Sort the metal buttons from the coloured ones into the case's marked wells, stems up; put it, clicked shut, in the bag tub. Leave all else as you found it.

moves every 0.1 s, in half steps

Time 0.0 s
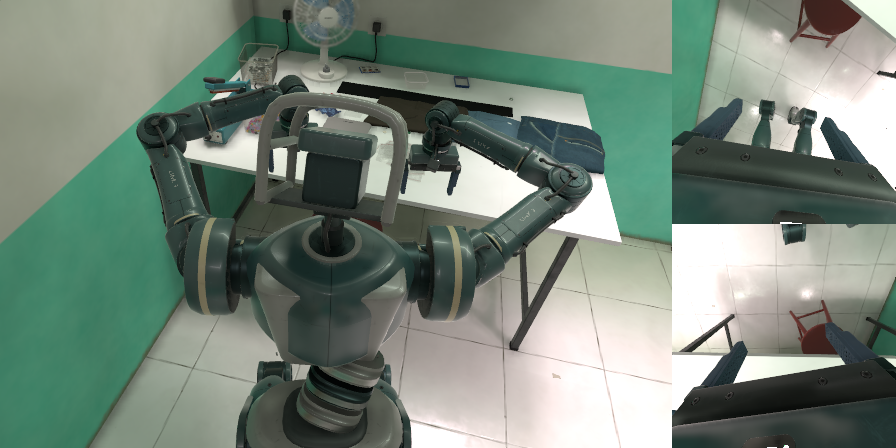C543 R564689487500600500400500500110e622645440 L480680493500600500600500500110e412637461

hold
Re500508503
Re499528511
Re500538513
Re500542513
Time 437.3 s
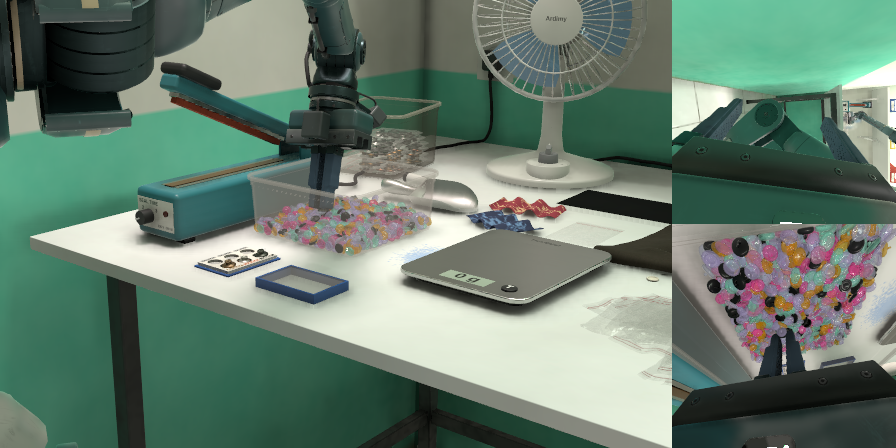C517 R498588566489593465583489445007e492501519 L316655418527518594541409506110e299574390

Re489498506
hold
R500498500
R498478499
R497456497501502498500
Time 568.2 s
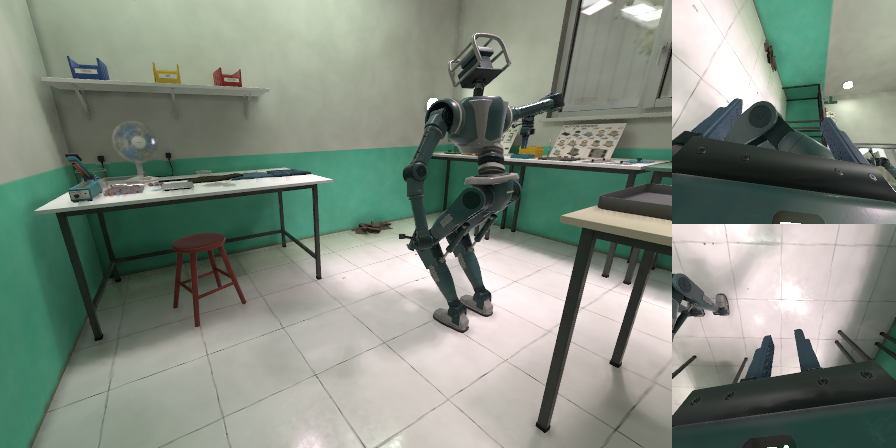C517 R806528741500600500572500569030e790464668 L592622599503518598538409516110e581540567

R470522533504502508506
R441546563507504514500
R420564580509506518500
R414568578509510522500
R404578574507514524500
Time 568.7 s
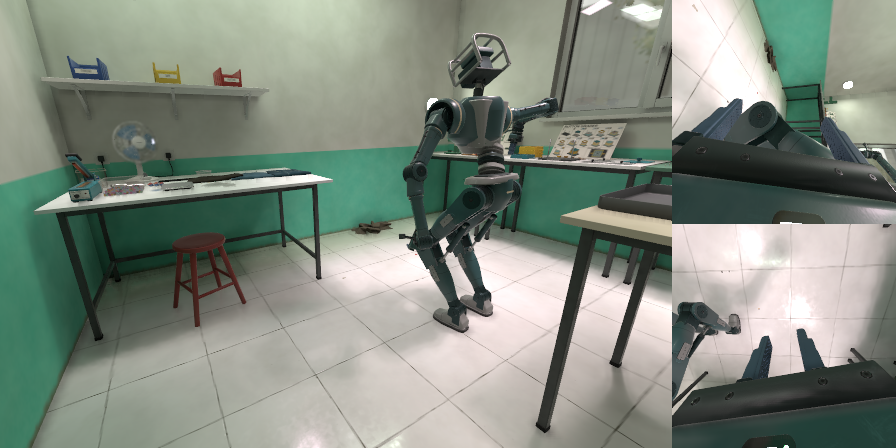C517 R790540756486599506575506566036e791470679 L592622599503518598538409516110e581540567

R399588569505518526500e495544562
R395596559501524528500
R391604551499530528500
R394616537497536526500
R397624523493540526500
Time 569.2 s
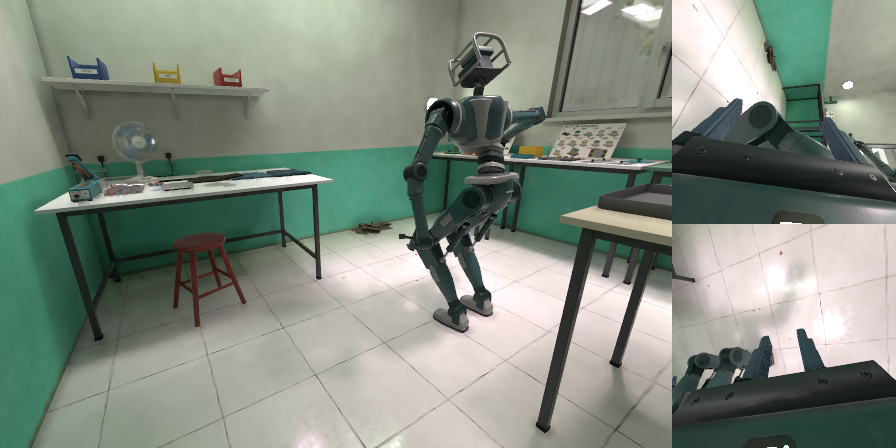C517 R762567770465593512585526546036e787480698 L592622599503518598538409516110e582540567

R406630508489546524500
R418634492487550519500
R431634475483550513500
R446630463482550509500
R456630448482550505500
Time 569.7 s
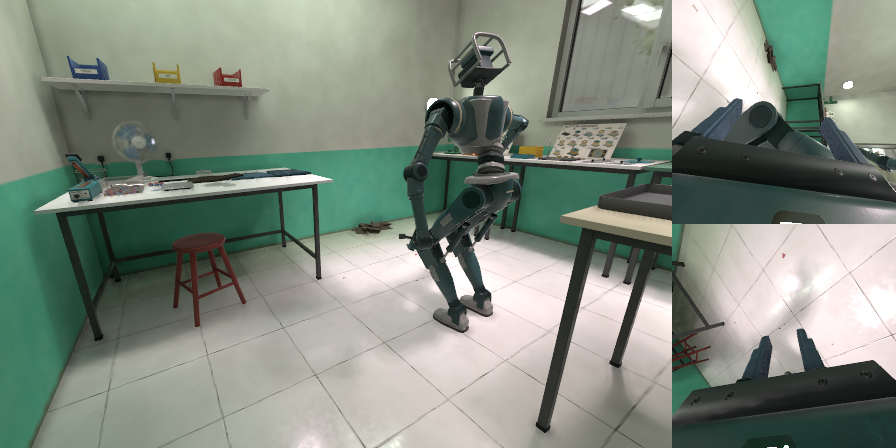C517 R741602767457588518590544502036e775491717 L592622599503518598538409516110e582540567

R469626434480550499500
R476622423480550495500
R482616409478550493500
R493608400478546491500
R499602388479544487500
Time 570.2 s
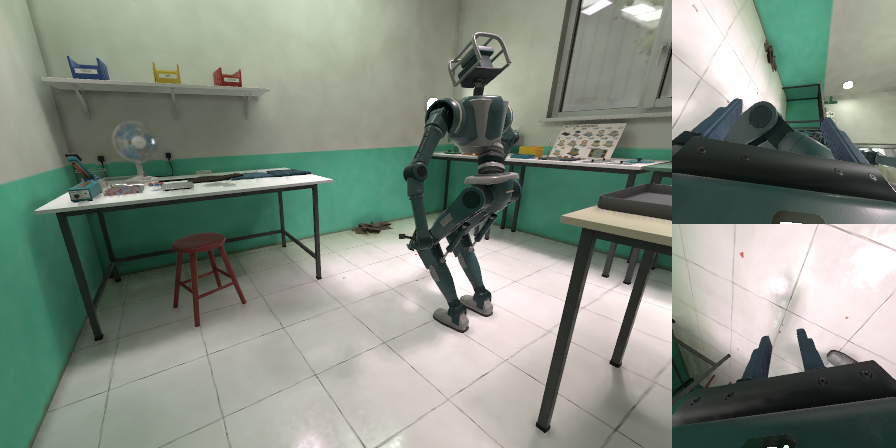C517 R735634745469594518582535455036e767511718 L592622599503518598538409516110e582540567

R508594380479544483500
R512586370477542481500e503576436
R515580361477540479500e499570434
R517566357477536477500
R518552365481532477500
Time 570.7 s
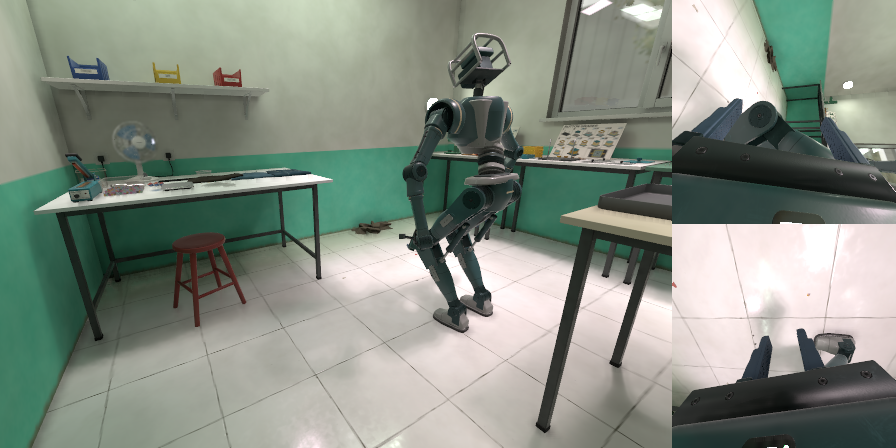C517 R738656710492600505562509422036e767531702 L592622599503518598538409516110e581540567

R512532406487522483500
R506512460494508492500
hold
hold
hold
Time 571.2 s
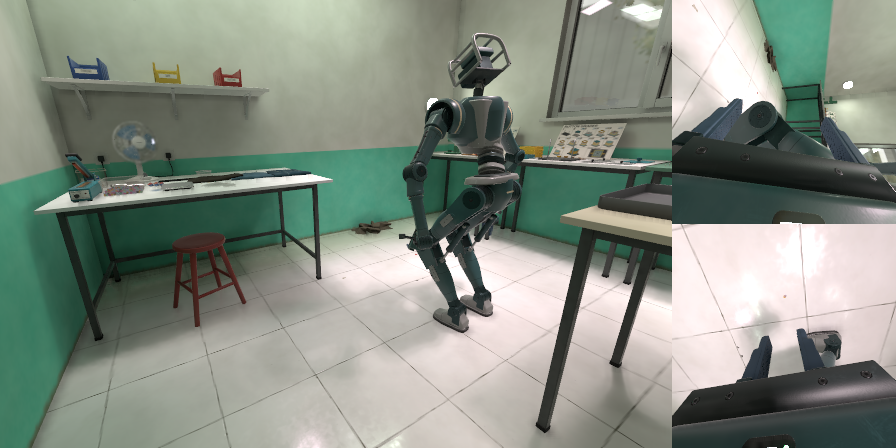C517 R740660697500600500555500416036e766535697 L592622599503518598538409516110e581540567

hold
hold
R498500502
hold
hold
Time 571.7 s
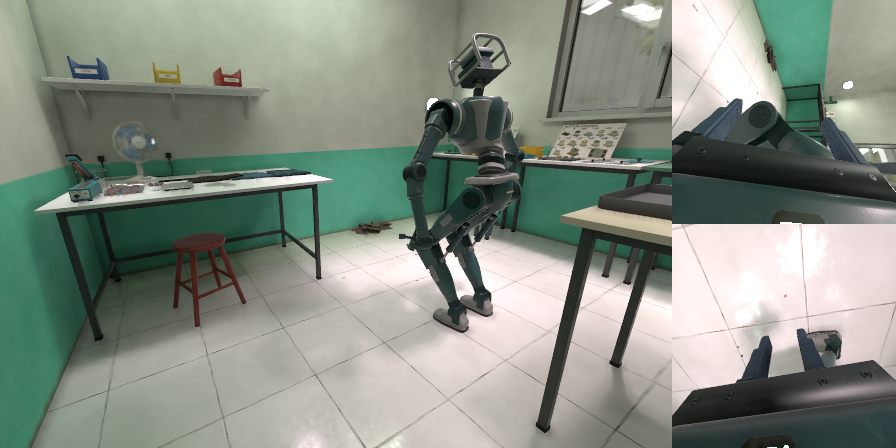C517 R740660698500600500555500416036e766535697 L592622599503518598538409516110e581540567

hold
hold
hold
hold
hold
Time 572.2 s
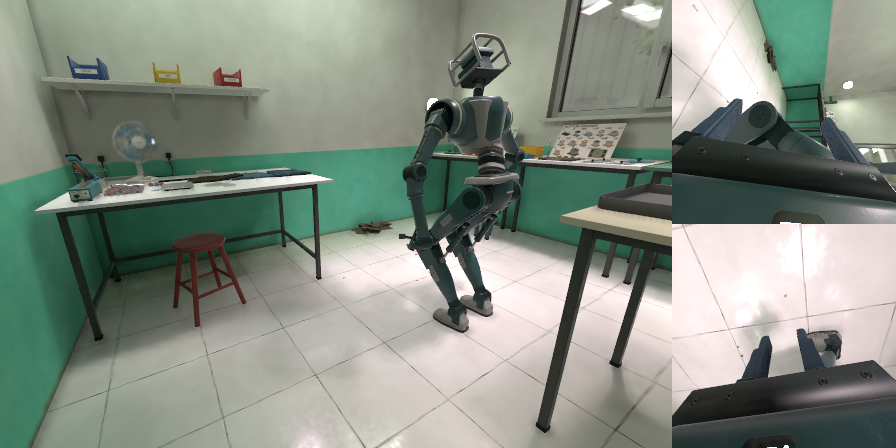C517 R740660698500600500555500416036e766535697 L592622599503518598538409516110e581540567

hold
hold
R500502500
R500506500 L500504500
R500512500e500512500 L500512500e500512500
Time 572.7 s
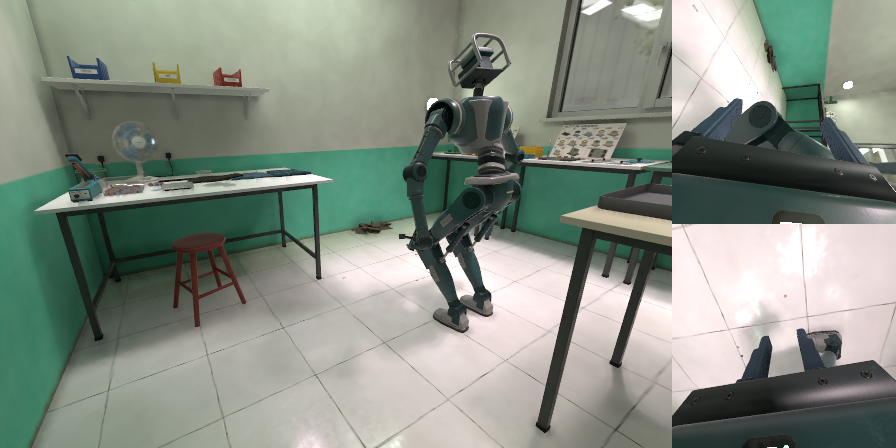C517 R740661698500600500555500416036e766535697 L592622599503518598538409516110e582540567

R500520500e502520500 L500522500e498522500
R502528500e504528500 L500530500e496530500
R500536500e502536500 L500536500e498536500
R500544500e500542500 L500542500e502542500
R500550500e494548498 L500550500e510550502
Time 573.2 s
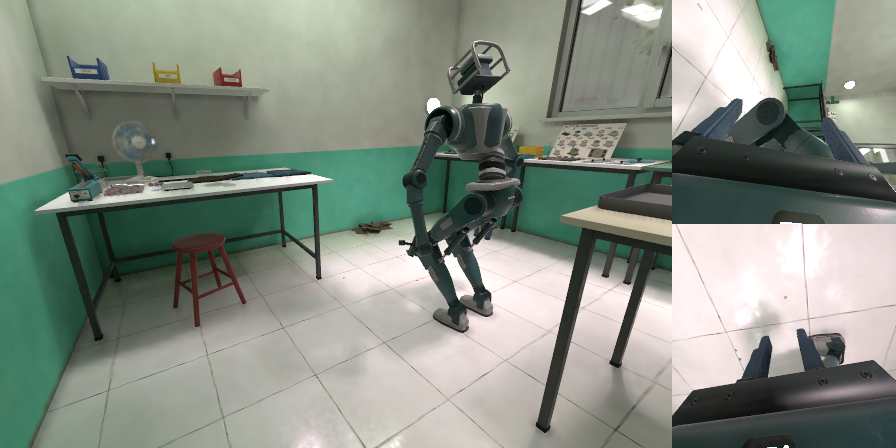C517 R740670698500600500555500416036e766544697 L592631599503518598538409516110e582549567

R500550500e494548498 L500550500e512550503
R500546500e496546500 L502548500e508546502
R500542500e500542500 L500544500e502542500
R500540500e500540500 L500540500e500540500
R502538500e502538500 L500538500e498538500
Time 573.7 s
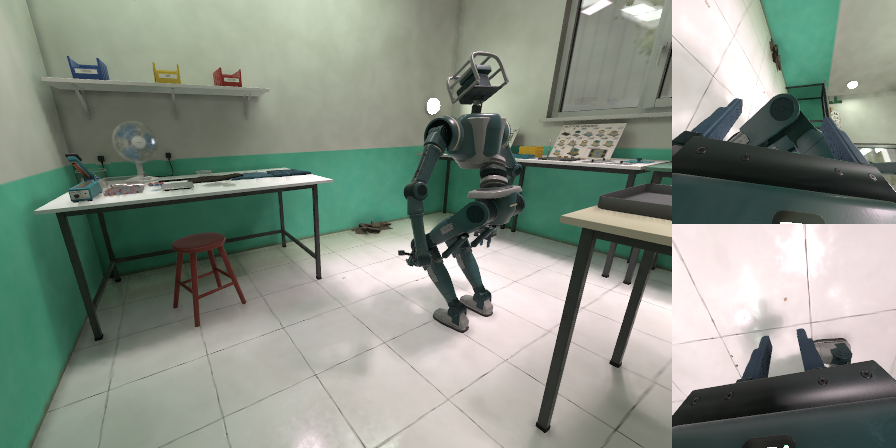C517 R740681698500600500555500416036e765556696 L592642599503518598538409515110e584562568

R500540502e500540500 L500540500e500540500
R500540500e502540500 L500540500e498540500
R500542500e500542500 L500542500e500542500
R502540500e500540500 L500540500e500540500
R500540500e500540500 L500540500e500540500
